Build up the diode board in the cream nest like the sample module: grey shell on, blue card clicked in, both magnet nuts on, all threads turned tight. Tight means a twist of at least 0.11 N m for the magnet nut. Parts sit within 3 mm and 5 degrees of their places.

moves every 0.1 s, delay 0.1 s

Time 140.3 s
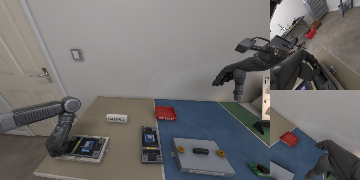C529 R591547334500600500510500599096t515488623i521606624m504606625r487607622l472604602e624544256 L411615314500600500533500594008t514467624i524443625m505443625r490457556l478458551e378550278

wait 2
Lt500491497i499505498m500503498
Lt500499500i500501500m500501500
Lt500501500i500499500m500499500
L500499499500497500500t500501500i500498500m500498500
L500499499500486500500t500502500i500498500m500498500
L500499499500472500500t500502500i500497500m500498500e496502495
L499499499501457500500t500504500i500497500m500497500
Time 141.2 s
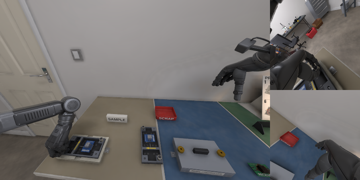C529 R591547334500600500510500599096t515488623i521606624m504606625r487607622l472604602e624544256 L411615314500600500527500596013t514469624i525441626m505441625r490457556l478458551e378551278

L499499499501448500500t500502500i500496500m500496500r500501501l500501501e487504482
L499499499500444499500t501500500i499497500r500501502
L500499499500443499500m501498500r500502506l501502505
L500499499500443499500r500501504l501501504e480507464
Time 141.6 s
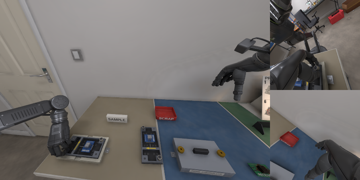C529 R591548334500600500510500599096t515488623i521606624m504606625r487607622l472604602e624544256 L411615314500600500461500592020t514472624i524437625m505437625r490458557l478459551e373553271

L500499498500444500500r500501506
L500498499500443500500r500501505l501501503
L500499499500443500500
L500499499501442500500l500501502
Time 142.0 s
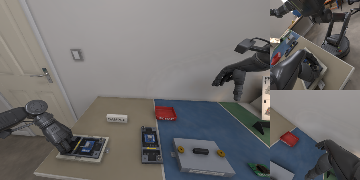C529 R591548334500600500510500599096t515488623i521606624m504606625r487607622l472604602e624544256 L411615314500600500407500536020t515471624i524436625m506436625r490460564l479461556e365556255

L501499498501443500500r500500501l500500502
L501498498501445500500
L501498499500448500500e499513460
L501499499500451499500
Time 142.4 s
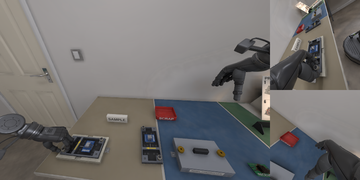C529 R591548334500600500510500599096t515488623i521606624m504606625r487607622l472604602e624544256 L411615315499600500409499458020t515471624i524436625m506436625r490460566l479461559e361562235

L501499500501453499500
L501499499500456500500e502503486
L501498499500456500500
L500499500500454500500
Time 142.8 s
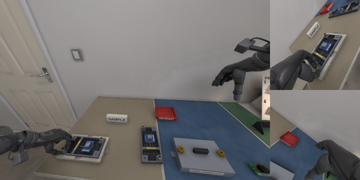C529 R591547334500600500510500599096t515488623i521606624m504606625r487607622l472604602e624544256 L411615314500600500453500412020t515471624i524436625m506436625r490460566l479461559e361565225

L500499501500453500500
L500499501500452500500
L500498501500448500500
L500499500500444500500e506484560
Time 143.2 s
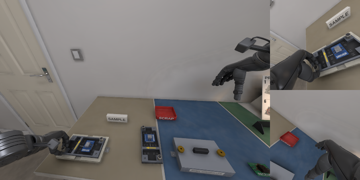C529 R591547334500600500510500599096t515488623i521606624m504606625r487607622l472604602e624544256 L411615314500600499516499401020t515471624i524436625m506436625r490460566l479461559e361563231

L500499500500442500500e514478570
L500499500500442501500
L499499500499442501500
L500499500499443501500
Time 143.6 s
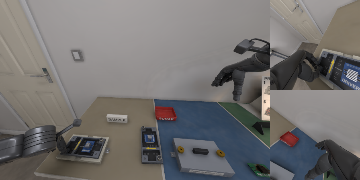C529 R591548334500600500510500599096t515488623i521606624m504606625r487607622l472604602e624544256 L411615315501600501581499441020t515471624i524436625m506436625r490460566l479461559e365556256

L500499499499449501500
L500499498499458500500e518489528
L500499498499473500500
hold
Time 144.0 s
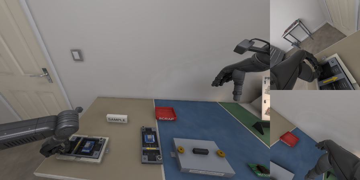C529 R591548334500600500510500599096t515488623i521606624m504606625r487607622l472604602e624544256 L411615314500600500600500508020t515471624i524436625m506436625r490460566l479461559e374553272

hold
L500499500500500500500
hold
Lt500495500i500505500m500504500
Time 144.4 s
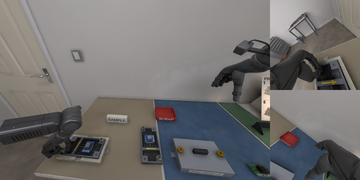C529 R591548334500600500510500599096t515488623i521606624m504606625r487607622l472604602e624544256 L411615315500600500598500518020t515471624i524436625m506436625r490460566l479461559e375552274

L499498500500500499500m500505500
L499498501t500495500i500506500m500505500
Lt500500499i500506500m500505500
Li500506500m500500499
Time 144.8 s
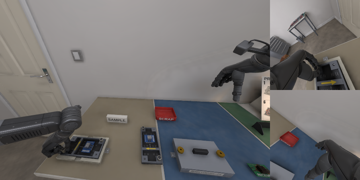C529 R591548334500600500510500599096t515488623i521606624m504606625r487607622l472604602e624544256 L410615315500600500598500518013t515469625i524441626m506440625r490460566l479461559e375552274

Lt501495499i500502499m500501499
L500499499500505500500t501486497i499503498m500504498r500500499l500499499
L500498499500519500500t502481495i498505497m500507497r500500497l501500497
L500498499500535500500t501486496m500506498l501500497
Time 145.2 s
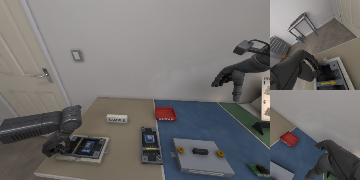C529 R591548334500600500510500599096t515488623i521606624m504606625r487607622l472604602e624544256 L411615315501600500599500516011t515468625i524443626m506441625r490460566l479461559e375552274

L499499498501548500500t501485495i499507497m499507497r500500497l501499497
L499499498501555500500t501483494i499508497m499508497r500500497l501500498
L499499499501558500500t501481493m499508496r500500497l500500498
L499498499501559500500t501479493i498509497m500509497r500500497l500500498
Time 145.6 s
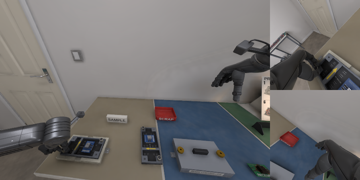C529 R591548334500600500510500599096t515488623i521606624m504606625r487607622l472604602e624544256 L411615315501600500590499457009t516467624i524444625m506442625r490460562l479460555e368555262

L499498499501556500500t500479493m500509496r500500497l500500498
L499499499501555500500l500499498e491523437
L499499499501551500500r500499498
L499499500501549500500
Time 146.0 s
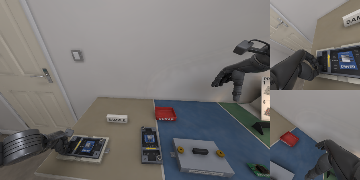C529 R591548334500600500510500599096t515488623i521606624m504606625r487607622l472604602e624544256 L411615315500600499533499406009t516466624i524443625m506442625r491460559l479460553e361562238

L498498500501547499500e502510473
L498499500501545499500t499480493i497510496r499499499l500499499
L499499500501544499500
L499499500501544499500
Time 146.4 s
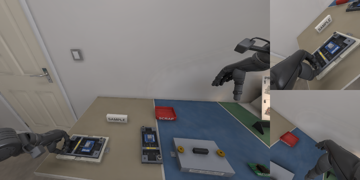C529 R591547334500600500510500599096t515488623i521606624m504606625r487607622l472604602e624544256 L411615315500600499468499405009t516466624i524443626m506441625r490459557l479459552e361566226

L499499501500545499500t499481493i498511496r500499499
L499499501500548499500
L499499501500552500500
L499499500500555499500
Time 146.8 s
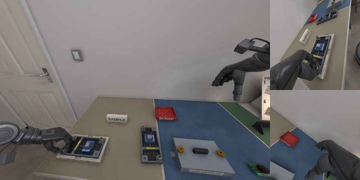C529 R591548334500600500510500599096t515488623i521606624m504606625r487607622l472604602e624544256 L411615315500600500418500442009t516466624i524443626m506441625r490458556l478459551e361564232

L500498500500557499500
L500498501500559499500e512481555
L500498501500560500500
L500498500500560500500e520482554
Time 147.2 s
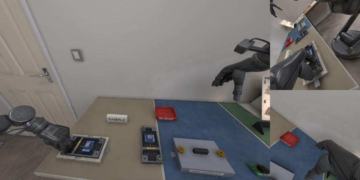C529 R591548334500600500510500599096t515488623i521606624m504606625r487607622l472604602e624544256 L411615315500600500402500517008t515465624i524443626m506440625r490458556l478459551e364558250

L501499500500560500500
L501498500499556501500
L501498499499551501500e519492532
L500498499500542501500
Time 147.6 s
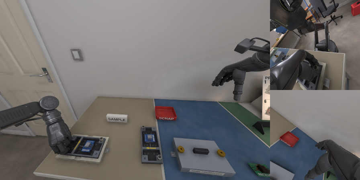C529 R591548334500600500510500599096t515488623i521606624m504606625r487607622l472604602e624544256 L410615315501600501445500584008t514465624i524443625m506440626r490458556l478459551e371552268

L500498499500532500500
L501498499500525500500
L501498499499522500500e507496509
L500499499500522501500
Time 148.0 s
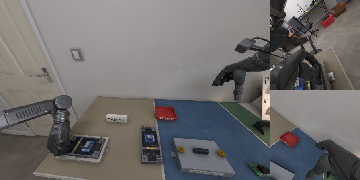C529 R591547334500600500510500599096t515488623i521606624m504606625r487607622l472604602e624544256 L410615315501600501491500600008t514465624i524443625m506440626r490458556l478459551e376551275

L500499499500522501500
L500499499500517500500
hold
L500498499500502500500
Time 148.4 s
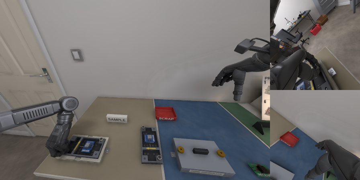C529 R591548334500600500510500599096t515488623i521606624m504606625r487607622l472604602e624544256 L410615315500600500520500598008t515465624i524443625m506440625r490458556l478459551e378550278

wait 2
Lt500487496i498507497m500508496
Lt500496499i499502499m500502499
Lt500501500i500499500m500499500
Lt500501500i500499500m500499500
Lt500501500i500499500m500498500
